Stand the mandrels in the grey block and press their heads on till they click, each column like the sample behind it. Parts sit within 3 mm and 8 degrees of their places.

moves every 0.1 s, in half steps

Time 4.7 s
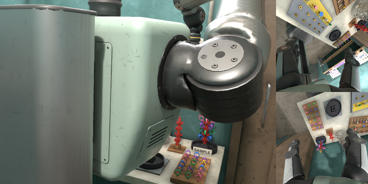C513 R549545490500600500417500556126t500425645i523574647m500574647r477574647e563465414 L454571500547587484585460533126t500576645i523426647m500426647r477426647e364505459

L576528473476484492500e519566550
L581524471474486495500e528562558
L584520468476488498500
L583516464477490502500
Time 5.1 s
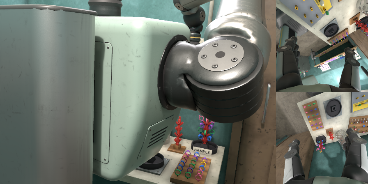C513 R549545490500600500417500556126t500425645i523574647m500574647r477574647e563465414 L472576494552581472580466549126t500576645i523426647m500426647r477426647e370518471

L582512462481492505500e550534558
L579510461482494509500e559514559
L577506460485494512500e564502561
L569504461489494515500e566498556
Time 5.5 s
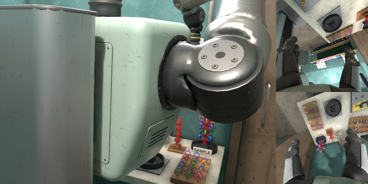C513 R549545490500600500417500556126t500425645i523574647m500574647r477574647e563465414 L488578486547581464579479557126t500576645i523426647m500426647r477426647e383522484

L556504462492494518500e566486550
L547504467497494520500e566474545
L541504472500494522500e567466541
L532504477503494525500e570462538
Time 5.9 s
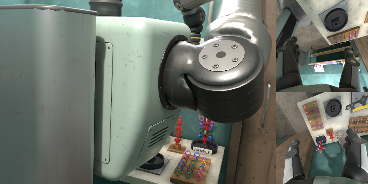C513 R549545490500600500417500556126t500425645i523574647m500574647r477574647e563465414 L498580479535586464579493561126t500576645i523426647m500426647r477426647e398517494

L523502483507492525500e564450529
L515504490509490524500e557446521
L509502496511488524500e557446515
L505502502512488521500e550444509
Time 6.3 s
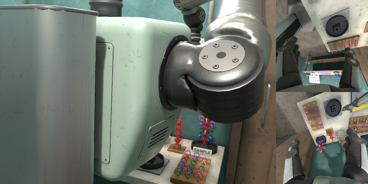C513 R549545490500600500417500556126t500425645i523574647m500574647r477574647e562465414 L501581478521594473574503567126t500576645i523426647m500426647r477426647e411506499

L500500506514488520500e546444504
L495498510516486520500e542444499
L492498514517486517500e539450496
L491496516516486515500e536454493
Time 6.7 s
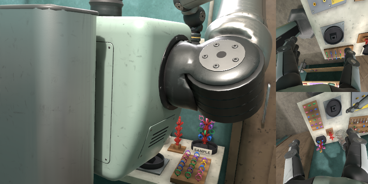C513 R549545490500600500417500556126t500425645i523574647m500574647r477574647e562465414 L500581482510598486566504575126t500576645i523426647m500426647r477426647e420494498

L489494517514488514500e531456491
L489492517513488512500e526462490
L491492516512490510500e524468491
L492494514512492508500e521472492
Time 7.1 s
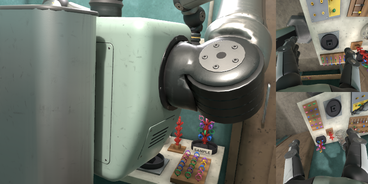C513 R549545490500600500417500556126t500425645i523574647m500574647r477574647e562465414 L497580486503600495559502581126t500576645i523426647m500426647r477426647e426485496

L493494511510492505500e514478492
L494494507506496504500e511486496
L496496501503498503500e510494498
hold
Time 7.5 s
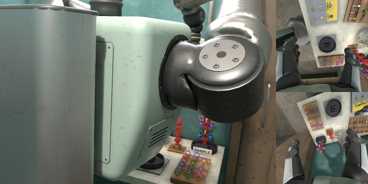C513 R549545490500600500417500556126t500425645i523574647m500574647r477574647e562465414 L496580488500600500556500583126t500576645i523426647m500426647r477426647e427482495

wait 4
L500496494
hold
hold
hold
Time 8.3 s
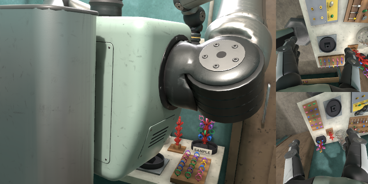C513 R549545490500600500417500556126t500425645i523574647m500574647r477574647e562465414 L496579488500600500556500583126t500576645i523426647m500426647r477426647e427482495

B501502501
B503508503
B506518507
B509529512
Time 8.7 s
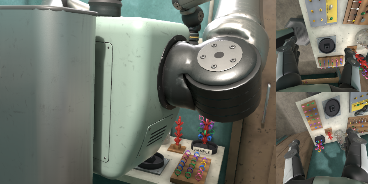C513 R546544493499600500416499555126t500425645i523574647m500574647r477574647e560465418 L494579490500600500555500583126t500576645i523426647m500426647r477426647e424482497

B512539516
B515547520
B517554522
B518558524
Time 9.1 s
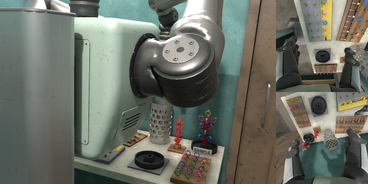C513 R525545514500600500413500550126t500425645i523574647m500574647r477574647e543465439 L472579508500600500550500586126t500576645i523426647m500426647r477426647e403482510

B518559524
B518559525
B518558524
B517553522
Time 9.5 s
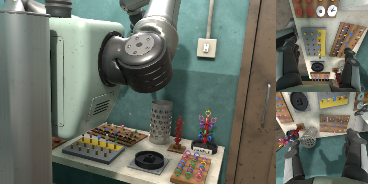C513 R496545538500600500410500543126t500425645i523574647m500574647r477574647e520465465 L444580528500600500544500590126t500576645i523426647m500426647r477426647e375482525

B515548520
B512540517
B510531513
B507520509
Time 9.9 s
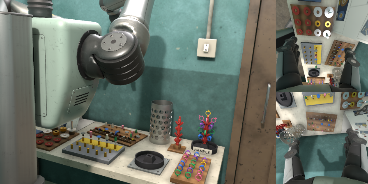C513 R475545554500600499408501539126t500425645i523574647m500574647r477574647e504465481 L423580541501600499539500592126t500576645i523426647m500426647r477426647e355481534

B503510504
hold
hold
hold
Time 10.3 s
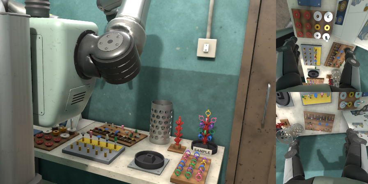C513 R473544555500600500407500538126t500425645i523574647m500574647r477574647e502465483 L422579542500600500538500592126t500576645i523426647m500426647r477426647e353481536

hold
hold
hold
hold
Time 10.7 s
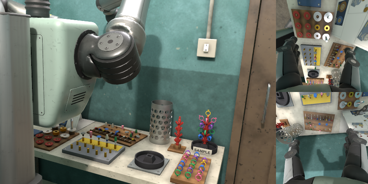C513 R472545556500600500407500538126t500425645i523574647m500574647r477574647e501465484 L421580543500600500538500592126t500576645i523426647m500426647r477426647e352482536

hold
R502498495i500501500r500501500
Ri500507497r500507497
Ri500516492r500516492
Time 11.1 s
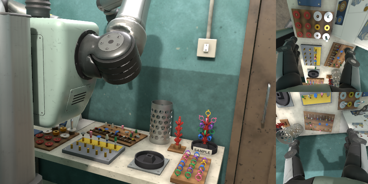C513 R472545555500600500407500538126t500425645i523575646m500574647r477575646e501465484 L421579543500600500538500592126t500576645i523426647m500426647r477426647e352482536

Ri500518490r500518490
Ri500520487r500520487
Ri500515490r500515490 L501498497
Ri500510492r500510492
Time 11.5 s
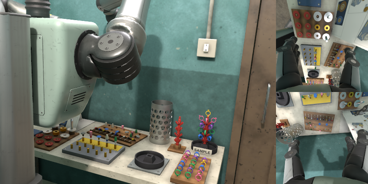C513 R472545555500600500407500538126t500424645i523598633m500574647r477598633e501465484 L421579543500600500538500592126t500576645i523426647m500426647r477426647e352482536

Ri500505496r500505496
Ri500502498r500502498
Ri500504497r500504497 Li500499500r500499500
Ri500502498r500502498 Li500494497r500494497
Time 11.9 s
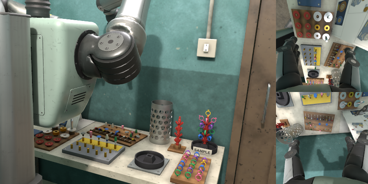C513 R472545555500600500407500538126t500424645i523601630m500574647r477601630e501465484 L421579543500600500538500592126t500576645i523426647m500426647r477426646e352482536

Li500484492r500484492
Li500480488r500480488
Li500482489r500482489
Li500487491r500487491
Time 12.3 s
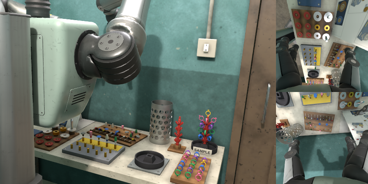C513 R472545555500600500407500538126t500424645i523603629m500574647r477603629e501465484 L421579543500600500538500592126t500576645i523407637m500426647r477407637e352482536

Li500492494r500492494
Li500494495r500494495
hold
R502500495500496500500t500502500m500498500 L499498498t500497500m500503500
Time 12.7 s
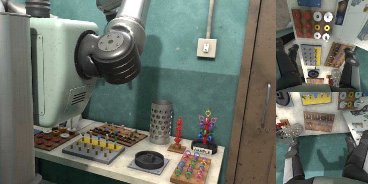C513 R472545555500600500407500538126t500424645i523603629m500574647r477603629e501465484 L421579543500600500538500592126t500576645i523398630m500426647r477398630e352482536

R509504490499488498500t500506500m500494500 L493500503500496500500t500494500m500506500
R516506485498478494500t500509500m500491500 L484504508500494500500t500491500m500509500
R518510480497468493500t500510500m500490500 L480508510500490500500t500490500m500510500
R519514476497460493500t500510500m500490500 L481508512500488500500t500490500m500510500
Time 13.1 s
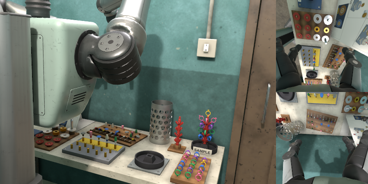C513 R475546553504600498403504523114t500433645i523603629m500564647r477603629e501464483 L418581545500600499534500594114t500567645i523398629m500436647r477398629e349483535

R521516475499454492500t500508500m500490500 L487508511500486500500t500492500m500510500
R518518474498454490500t500507499m500489499 L493510511501484502500t500493500m500511500
R514518475500454489500t500506499m500489499 L499512509501484502500t500494500m500511500
R512518476501452491500t500506500m500489500 L503512507500484500500t500494499m500511500
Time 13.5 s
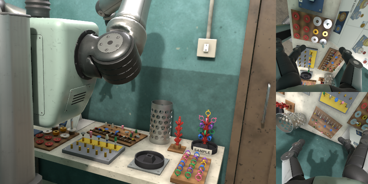C513 R479551548511599500401511487092t500442645i523603629m500552646r477603629e503461480 L416583548500600499523501597092t500558646i523398629m500448647r477398629e348485536

R512518476501452491500t500507500m500489500e503484484 L509514507500480500500t500493499m500511495
R510518477503454490500t500508500m500489500 L517516506500478500500t500492499m500511490
R509516477505454490500t500509500m500488500 L526518505500476500500t500492500m500511487
R510516477505454490500t500509499m500488500 L530520506500474500500t500491497m500510488
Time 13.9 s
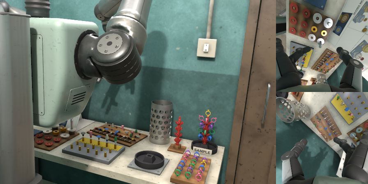C513 R481555544518598507414519453072t500449645i523603629m500539646r477603629e505457475 L419587550500600499506501600070t500551645i523398629m500463638r477398629e352488538

R510518477505452492500t500509499m500488500 L536522504500472500500t500491495m500510493
R509518477506452493500t500509500m500488500 L540522500500472500500t500491491m500510496
R507518478506454493500t500509500m500488500 L544522498500472500500t500491489m500510499e547512516
R506518476506454493500t500510500m500488500e514490482 L546520497500472500500t500490488m500510499e548510514
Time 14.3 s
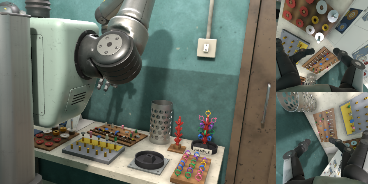C513 R483559540519596518437526427049t500459645i523603629m500525647r477603629e509454471 L428592551500600498485502599046t500539637i523398629m500475631r477398629e361490542

R504518477508454493500t500511500m500495500e518490480 L546520497499472498500t500490492m500511500e548514514
R504518477509452495500t500512500m500495500e525494480 L548522497499472498500t500492496m500505500
R505518479509452496500t500512500m500497500 L548522497500474500500t500493499m500505500
R505518479509454496500t500512500e551512489 L547520495500476500500t500494500
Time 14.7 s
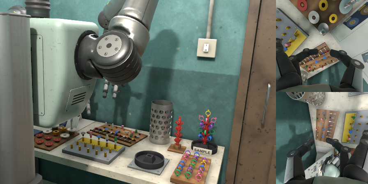C513 R484564536515594531469534411029t500471645i523603629m500518647r477603629e514452466 L438598551501600497464503593027t500528629i523398629m500484631r477398629e372494545

R505520479510454498500t500512500e562520494 L549520494499476498500t500493500
R506520481510454498500t500504499i500499501m500491498r500499501e557518487 L549520494499474498500t500491500
R503518480510452498500t500501500i500499500m500499500r500499500e563526485 L547522493500474500500t500495500
R501518480511452500500t500502500i500500499m500501500r500500499e583546488 L547520493500476500500t500495500
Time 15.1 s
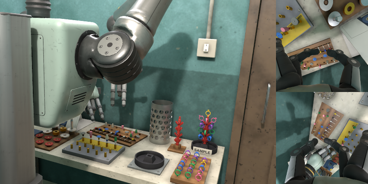C513 R484568532504591541503541409015t500479645i523602630m500512646r477602630e527457463 L449603550502600497447504585017t500521629i523398629m500486630r477398629e382498546

R502518482511454502500t500505499i500500501m500496498r500500501e596562487 L549520494499476498500t500496500
R503520484511454502500t500499500i500501499m500502500r500501499e592566482 L549522494499476498500t500498500
R500518483511452502500t500502501i500501500m500502501r500501500e589572475 L547522493500476500500t500497498i500502502m500506497r500502502
R498518484510452503500t500501501e583574471 L544522492502478499500t500498499i500499500m500501500r500499500
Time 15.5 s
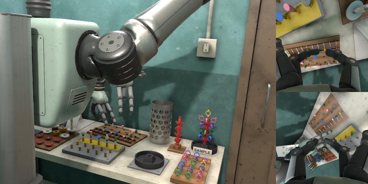C513 R484572529486587547534548419016t500481645i523603629m500514646r477603629e547470459 L460608549502600496432504573013t500518629i523398629m500487630r477398629e392504547

R498518484510452503500e576582469 L541522491501478497500t500498499i500500501m500502499r500500501
R496518484508452505500t500501500 L536520493499478498500t500499501i500499499m500497502r500499499
R496514489506466504500 L522514496500486500500m500498501
R497504497503486503500 L507504497500494500500t500499500i500499499r500499499
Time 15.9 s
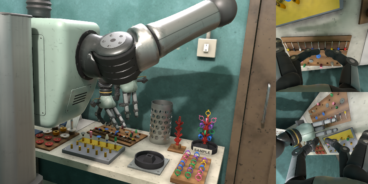C513 R484576526469584545556554437016t500482645i523603629m500515647r477603629e560484452 L468612548503600497422504562012t500516629i523398629m500487630r477398629e399508546

hold
hold
hold
R499500498
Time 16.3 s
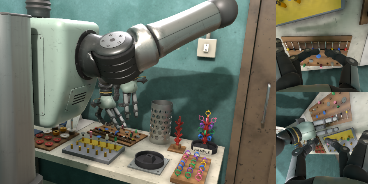C513 R483576526468584544556555438016t500482645i523603629m500515647r477603629e560484451 L468612547503600497421505562012t500516629i523397629m500486630r477397629e399508546

hold
L497500499
R497498497 L496500500
L494498500
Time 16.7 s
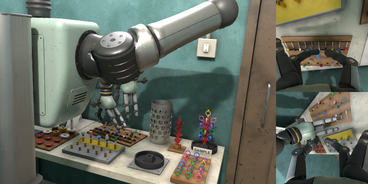C513 R484577526468584544556555438016t500482645i523603629m500515647r477603629e560485451 L468612548503600497422505562012t500516629i523397629m500486630r477397629e399508546

R497496497
hold
hold
R495504498503488501500 L514506497501492497500
